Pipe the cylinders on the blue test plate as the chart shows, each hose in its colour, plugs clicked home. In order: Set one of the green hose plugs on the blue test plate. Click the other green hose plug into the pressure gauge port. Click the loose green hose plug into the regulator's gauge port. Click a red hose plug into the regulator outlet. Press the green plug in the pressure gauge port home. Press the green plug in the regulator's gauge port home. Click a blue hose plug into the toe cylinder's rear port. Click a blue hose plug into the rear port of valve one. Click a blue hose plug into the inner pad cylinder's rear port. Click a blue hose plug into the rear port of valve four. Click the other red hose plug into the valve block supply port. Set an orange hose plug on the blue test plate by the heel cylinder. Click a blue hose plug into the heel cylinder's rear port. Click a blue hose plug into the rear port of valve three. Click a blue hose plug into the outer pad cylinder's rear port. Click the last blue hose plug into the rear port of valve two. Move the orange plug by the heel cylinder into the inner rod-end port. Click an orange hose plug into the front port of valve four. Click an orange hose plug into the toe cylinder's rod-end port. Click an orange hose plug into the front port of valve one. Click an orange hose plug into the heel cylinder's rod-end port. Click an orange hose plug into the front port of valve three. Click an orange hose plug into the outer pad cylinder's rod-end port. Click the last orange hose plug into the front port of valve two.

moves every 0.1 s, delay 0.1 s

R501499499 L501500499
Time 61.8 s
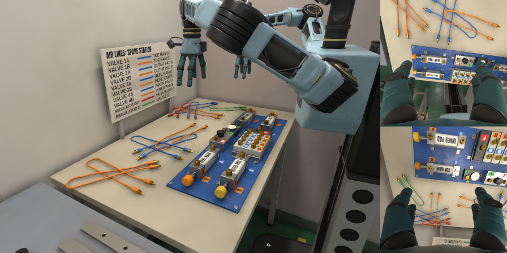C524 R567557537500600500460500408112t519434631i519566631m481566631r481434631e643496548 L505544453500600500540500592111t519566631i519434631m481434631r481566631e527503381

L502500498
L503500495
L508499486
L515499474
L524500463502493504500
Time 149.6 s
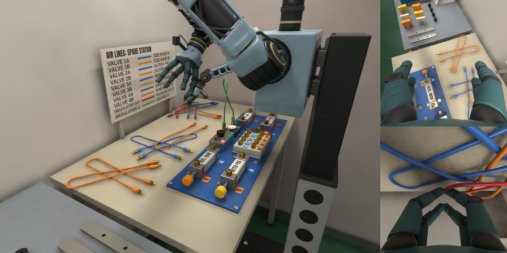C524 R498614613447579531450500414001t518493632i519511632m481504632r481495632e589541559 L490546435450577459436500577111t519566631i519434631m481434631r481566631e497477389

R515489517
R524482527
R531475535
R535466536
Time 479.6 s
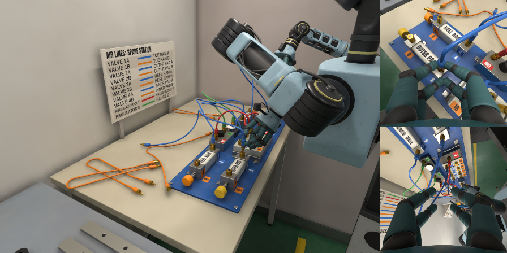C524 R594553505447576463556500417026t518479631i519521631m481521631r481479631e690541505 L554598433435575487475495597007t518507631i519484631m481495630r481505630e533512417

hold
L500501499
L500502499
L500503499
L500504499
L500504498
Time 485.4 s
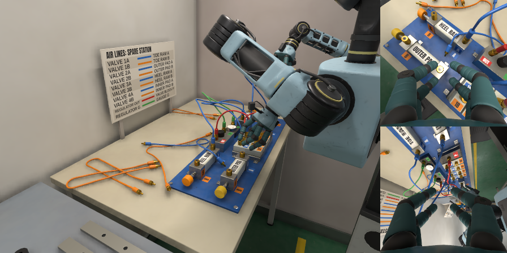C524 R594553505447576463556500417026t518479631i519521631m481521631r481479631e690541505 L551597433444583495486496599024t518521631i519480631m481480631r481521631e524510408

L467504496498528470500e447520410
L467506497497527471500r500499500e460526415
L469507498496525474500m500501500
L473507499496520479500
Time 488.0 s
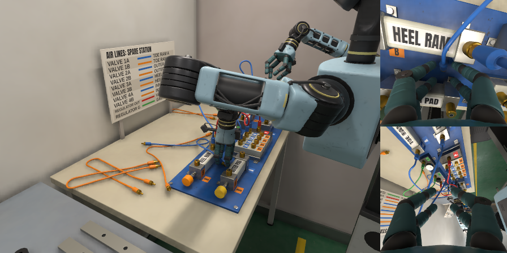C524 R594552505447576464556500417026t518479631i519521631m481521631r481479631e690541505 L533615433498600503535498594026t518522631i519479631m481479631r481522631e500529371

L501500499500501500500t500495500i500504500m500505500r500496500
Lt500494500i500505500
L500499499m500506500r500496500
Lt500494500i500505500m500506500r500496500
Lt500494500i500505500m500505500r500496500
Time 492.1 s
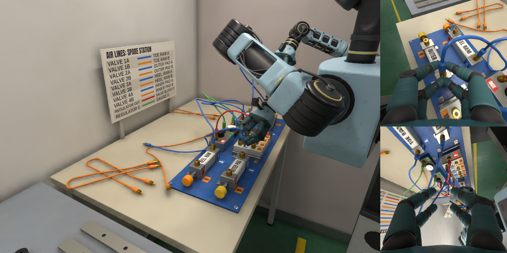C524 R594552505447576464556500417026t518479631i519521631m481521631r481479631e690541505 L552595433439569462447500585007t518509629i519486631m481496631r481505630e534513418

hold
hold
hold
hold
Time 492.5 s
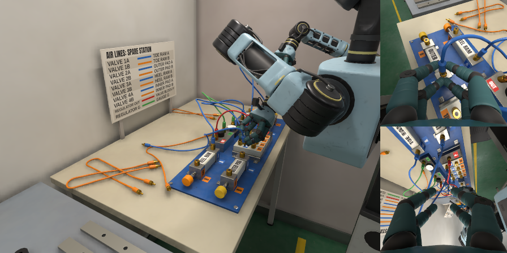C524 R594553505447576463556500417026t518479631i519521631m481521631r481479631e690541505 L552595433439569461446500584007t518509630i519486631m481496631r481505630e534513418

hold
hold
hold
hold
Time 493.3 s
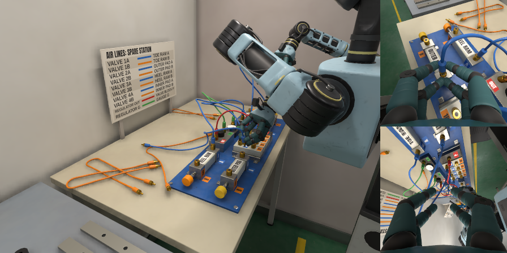C524 R594552505447576464556500417026t518479631i519521631m481521631r481479631e690541505 L552595433439569461447500585007t518509630i519486631m481496631r481505630e534513418

L501508500493500511500
L500509500492500513500
L500510500493501512500
L499509499494501511500t500472483i500545461
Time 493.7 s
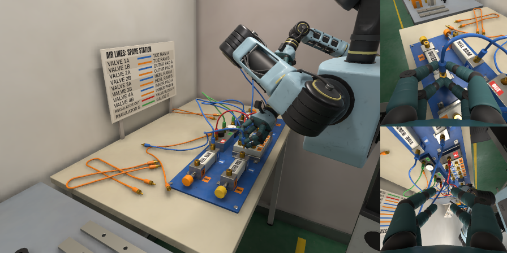C524 R594553505447576464556500417026t518479631i519521631m481521631r481479631e690541505 L552597433432558456446501584007t518509630i519486631m481496631r481505630e540517423

L500507499495501508500
L500504499497500506500
L500502499
hold
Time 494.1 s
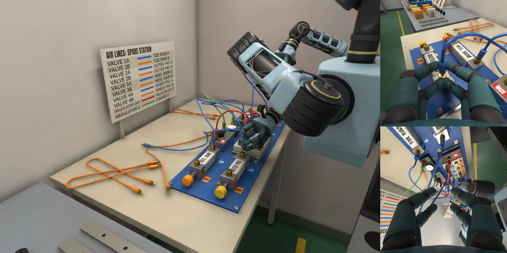C524 R594552505447576464556500417026t518479631i519521631m481521631r481479631e690541505 L551600433426548453447500585007t518509630i519486630m481496631r481505630e546522427

hold
hold
L500500498500500501500
hold
L500501498
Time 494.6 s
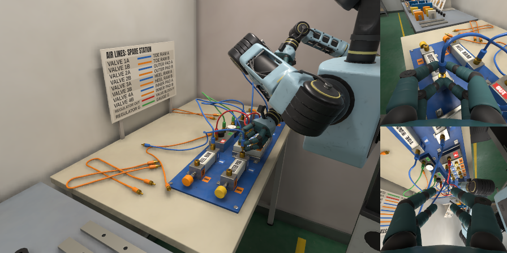C524 R594552505447576463556500417026t518479631i519521631m481521631r481479631e690541505 L551600433425547453447500585007t518509630i519486630m481496631r481505630e546522428

L500502498
L500503498
L500504498
L500505499
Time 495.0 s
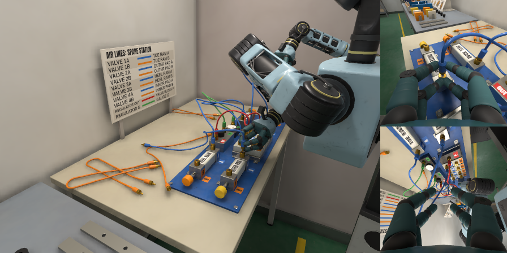C524 R594553505447576463556500417026t518479631i519521631m481521631r481479631e690541505 L551601433425546453447500585007t518509630i519486630m481496631r481505630e547523428

L500506499
hold
hold
hold
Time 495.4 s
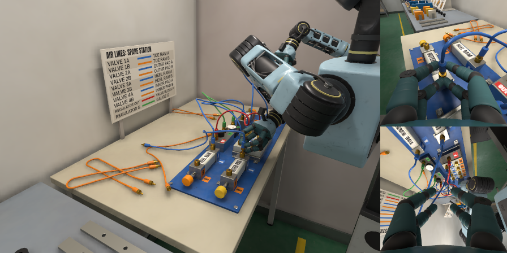C524 R594552505447576464556500417026t518479631i519521631m481521631r481479631e690540505 L552602433425546453446500584007t518509630i519486630m481496630r481505630e547524428

hold
L498503498t501472483i500545460
L498505498
L498506498
L498506498
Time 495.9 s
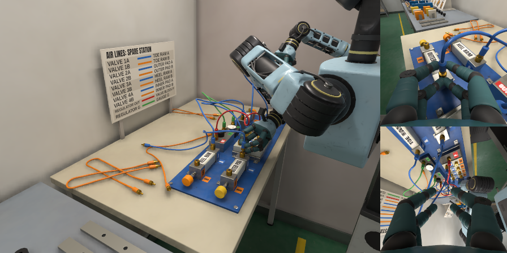C524 R594552505447576464556500417026t518479631i519521631m481521631r481479631e690541505 L552602433425546452446500584007t519510630i519486630m481496630r481505630e547524429

hold
hold
hold
L497502498t499483492i500529482m500527481r500474482
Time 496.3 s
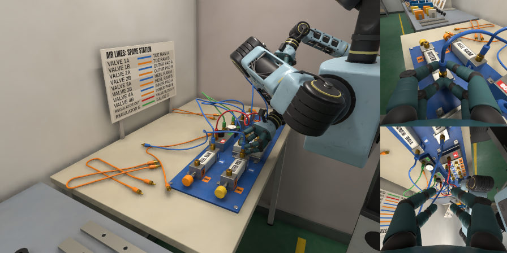C524 R594552505447576464556500417026t518479631i519521631m481521631r481479631e690541505 L552603433425546452446500584007t519510630i519486630m481496630r481505630e547525429

L497501498t500498500i500503499m500503499r500497499
Lt500502500i500498500m500498500r500502500
L498500498t500504500i500496500m500496500r500503500
L498500497501500499500t500507500i500494500m500488500r500509500
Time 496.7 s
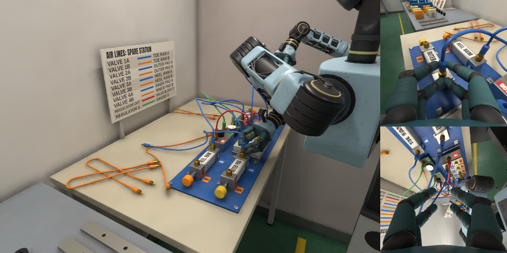C524 R594553505447576463556500417026t518479631i519521631m481521631r481479631e690541505 L552603434425546452446500584012t519512631i519484630m481495631r481508631e547524429

L499499497502500497500t499508500i500492500m500484500r500509500
L500497497505500493500t499505500i500496500m500483500r500508500
L502496499507500489500t499501500i500502500m500493500
L502496499509500485500m500499500
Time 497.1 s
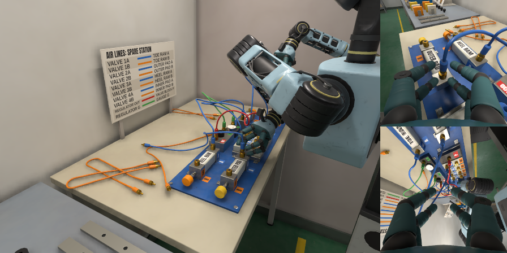C524 R594552505447576464556500417026t518479631i519521631m481521631r481479631e690541505 L551603433427551454446500584025t519519631i519478630m481480630r481517631e546523428

L501495499511500483500
L501495498511500483500r500501500
L501495498510500484500
L501496498507500487500
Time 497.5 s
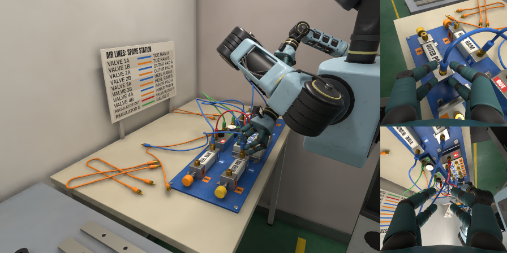C524 R594552505447576463556500417026t518479631i519521631m481521631r481479631e690541505 L552602433438569461447500585020t518518631i519481630m481481630r481518631e537518422

L501497499505500491500
hold
hold
L500500498
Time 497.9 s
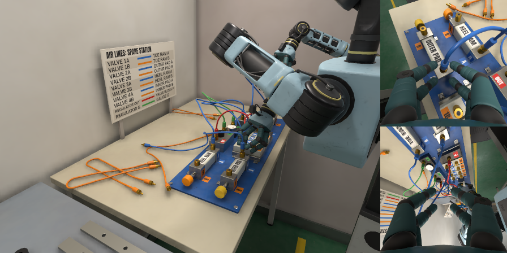C524 R594552505447576463556500417026t518479631i519521631m481521631r481479631e690541505 L553601433445576466447500585020t518518631i519482630m481481630r481519631e531515417

hold
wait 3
L499500499t500496500i500503500m500503500r500495500
L499500500
Lt500496500m500503500
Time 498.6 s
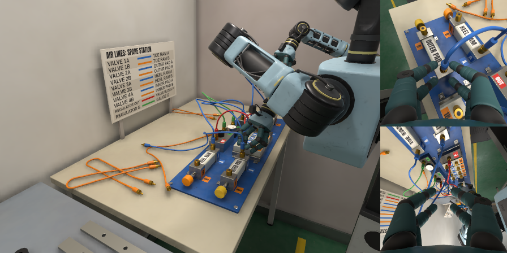C524 R594552505447576463556500417026t518479631i519521631m481521631r481479631e690541505 L552601433446576465447500585018t518517631i519483630m481482630r481517631e531515417

Lt500496500i500503501m500503501r500495500
Lt500498500i500503501m500503501r500495500
Lt500501500i500504500m500504500
Li500499500m500505500r500495500
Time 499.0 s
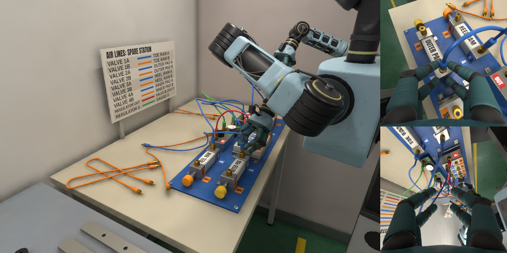C524 R594552505447576463556500417026t518479631i519521631m481521631r481479631e690541505 L552601434446576465447500585012t518514631i519485631m481485631r481511631e531515417

Li500499500m500505500r500495500
Lm500505500r500495500
Lm500505500r500496500
Lm500505500
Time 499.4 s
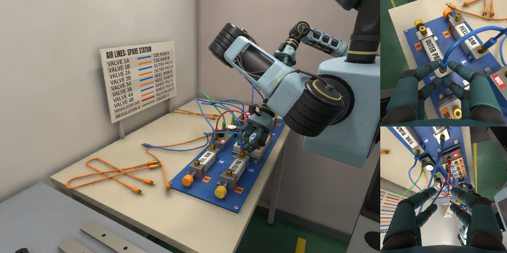C524 R594553505447576463556500417026t518479631i519521631m481521631r481479631e690541505 L552601434446576465447500585014t518515631i519485631m481491631r481506631e531515417

Li500502499m500501499
Lt500486494i500521490m500519489r500480488
Lt500495500i500505500m500504500r500498500
L500500498501500502500t500496499i500506498m500508497r500492497
L501501498502500507500t500484493i500525487m500526485r500474484
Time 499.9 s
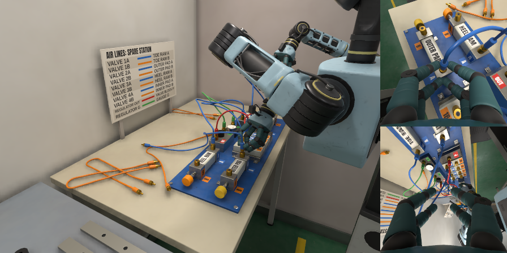C524 R594552505447576463556500417026t518479631i519521631m481521631r481479631e690541505 L552601434446576465447500585010t518514631i519487631m481493631r481505631e531515417

L502503498502500509500t500473482i500540469m500540466r500460465
L502505498t500470479i500543463m500543459r500457458
L501506498t500470480i500544464r500457458
L500507499t500473484i500540469m500540465r500460464
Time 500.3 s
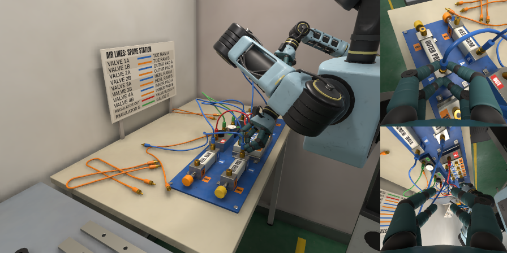C524 R594552505447576464556500417026t518479631i519521631m481521631r481479631e690540505 L553602433439572467447495585007t518511629i519488630m481494631r481503631e534515419

L499508499t500471482i500543464m500542460r500458458
L499509499
L499509499
L499509499
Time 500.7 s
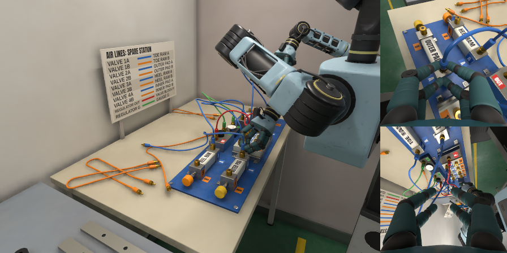C524 R594552505447576464556500417026t518479631i519521631m481521631r481479631e690540505 L553603433439572466447494585007t518511629i519488630m481494631r481503631e535516420

L499507499
L499506498501500499500
L499504498
L498501498
L498500498
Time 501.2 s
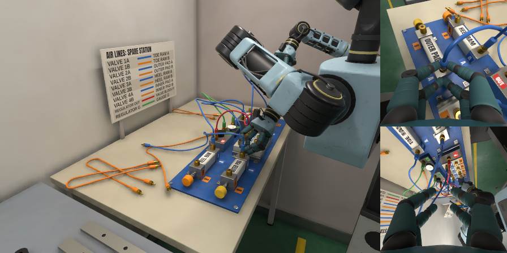C524 R594553505447576464556500417026t518479631i519521631m481521631r481479631e690541505 L553604433438571466447494585006t519511629i519489630m481494631r481503631e536517421

hold
hold
Lt500477488i500535476m500535473r500465472
Lt500492497i500514494m500514493r500486493
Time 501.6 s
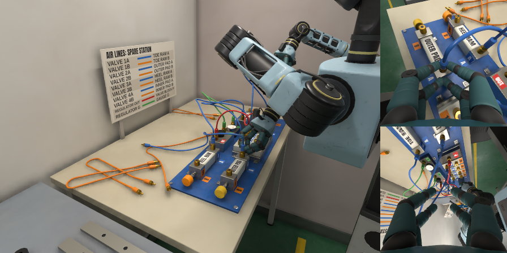C524 R594553505447576463556500417026t518479631i519521631m481521631r481479631e690541505 L553604433439572466447494585006t518511629i519489630m481494631r481503631e535517421

L499500498t500501500i500499500m500499500r500501500
Lt500503500i500497500m500497500r500503500
Lt500504500i500495500m500495500r500505500
Lt500510500i500491500m500488499r500515499
Lt500511501i500490501m500488500r500514500
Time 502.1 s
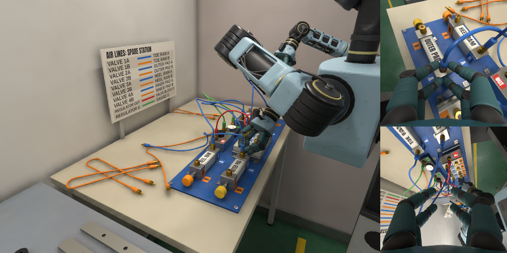C524 R594553505447576463556500417026t518479631i519521631m481521631r481479631e690541505 L553604433439572467447494585013t518515630i519485630m481491631r481507631e535516420

L500500499t500506501i500496501
Lt500499501
hold
hold
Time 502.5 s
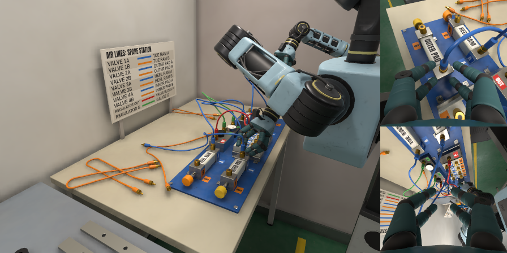C524 R594552505447576463556500417026t518479631i519521631m481521631r481479631e690541505 L553604433439572467447494584029t518523631i519478631m481480631r481520631e535516420

L501498499
L504495501
L510483504
L515469507
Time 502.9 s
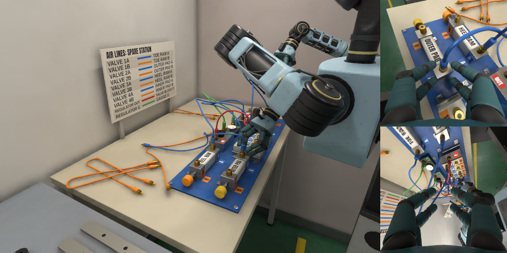C524 R594552505447576463556500417026t518479631i519521631m481521631r481479631e690541505 L553603434439572467447494584025t518521631i519479631m481479631r481521631e535516420

L517446507502500495500
L514427506504500490500e492460468
L508415503508500483500e481452449
L504412500510500478500e473459439
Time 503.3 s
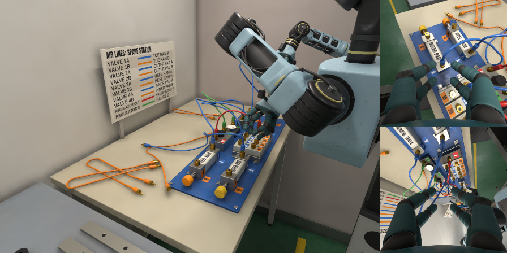C524 R594553505447576463556500417026t518479631i519521631m481521631r481479631e690541505 L558585437444577469446495584025t518521631i519479631m481479631r481521631e535509416

L501416498510501477500
L499424497509501479500
L499441497507501484500
L499458498504500490500
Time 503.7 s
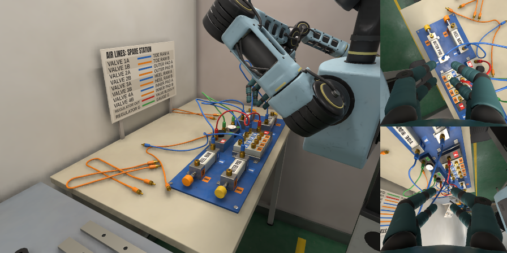C524 R594552505447576463556500417026t518479631i519521631m481521631r481479631e690541505 L559559437465592480447499585025t518521631i519479631m481479631r481521631e526498397

L500477498502500495500
L500489498
hold
hold
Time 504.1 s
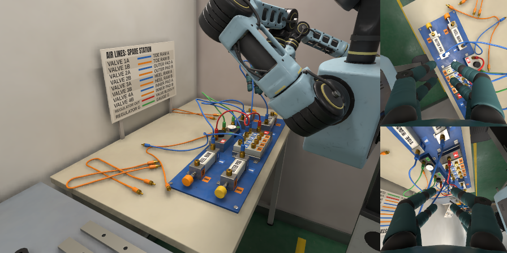C524 R594553505447576463556500417026t518479631i519521631m481521631r481479631e690541505 L559551437471594482447500585025t518521631i519479631m481479631r481521631e523497391

hold
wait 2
R500497498 L500498499
R500491498e500491500 L500491499e500491500
R500482498e499482500 L500482498e500482500
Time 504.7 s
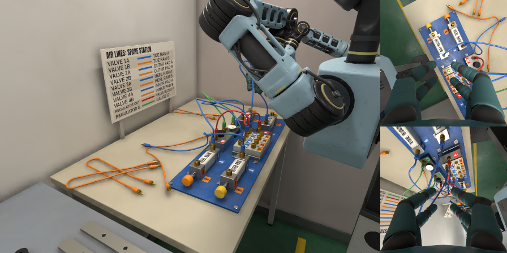C524 R594552505447576463556500417026t518479631i519521631m481521631r481479631e690541505 L559551437471594482447500585025t518521631i519479631m481479631r481521631e523496391

R500473499e499475501 L500473498e500474500
R500467498e498472502 L501468498e501471500
R500468498e498472501 L500468498e501471500
R500469499e498472501 L500469498e501472500
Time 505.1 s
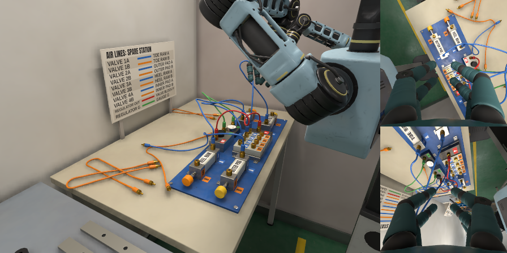C524 R594543505447576464556500417026t518479631i519521631m481521631r481479631e690534505 L559542437471594482447500585025t518521631i519479631m481479631r481521631e523489390

R500472499e499473501 L500472498e500473500
R500477499e501474499 L500477498e499475501
R500485498e502480499 L500486498e499481502
hold
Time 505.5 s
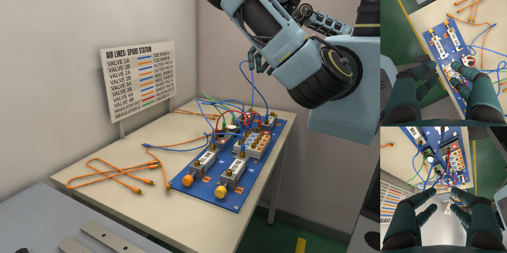C524 R594535505447576463556500417026t518479631i519521631m481521631r481479631e690525505 L559533437471594482447500585025t518521631i519479631m481479631r481521631e523480390

hold
L500499499
hold
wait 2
B499501496
